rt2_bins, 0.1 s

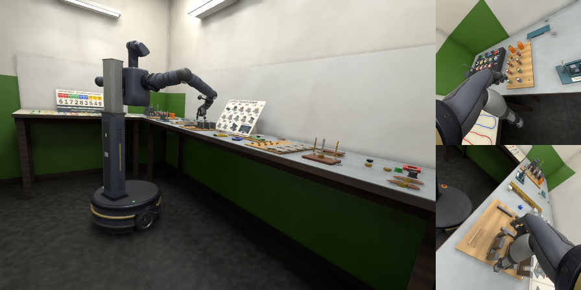R 343 -456 907, 1 2 -100, 31 95 2, 71, tips 15 -12 123, 15 105 124, 6 43 74, -10 40 66, -21 39 59. L 455 395 1027, 0 0 -100, -99 -14 0, 96, tips 15 12 123, 21 -106 124, 4 -106 125, -13 -107 122, -28 -104 102. Base. Camera -948 -1437 1025, 83 52 -19, 54 -84 8

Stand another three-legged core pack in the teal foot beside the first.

0 128 128 123 128 128 128 67 128 128 128 128 128 128 128 128 128 128 128 128 128 128 128 128 128 128 128 128 128 0 128 128 128 128 128 128 128 128 128 128 128 128 128 128 128 128 128 128
